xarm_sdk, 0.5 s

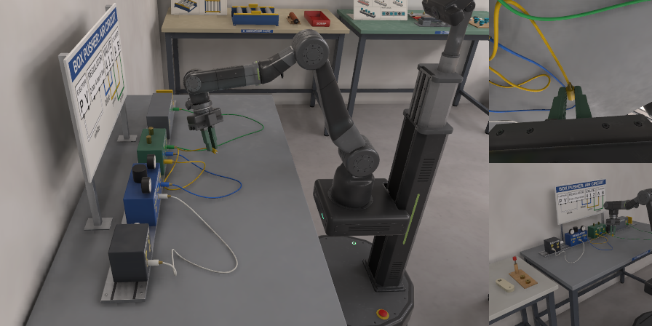R 575 8 82, -22 27 -94, -78 -62 0, 12. Base. Camera 559 1241 791, -7 -84 -53, -100 6 3
arm.set_servo_cartesian([574.7, 7.7, 81.8, 180.0, 20.5, -51.5])
arm.set_gripper_position(96)
base.move(0.0, 0.0, 0.0)

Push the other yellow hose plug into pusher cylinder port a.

arm.set_servo_cartesian([579.9, -27.0, 86.3, 180.1, 21.0, -73.4])
arm.set_gripper_position(0)
base.move(0.1, 0.0, 0.0)
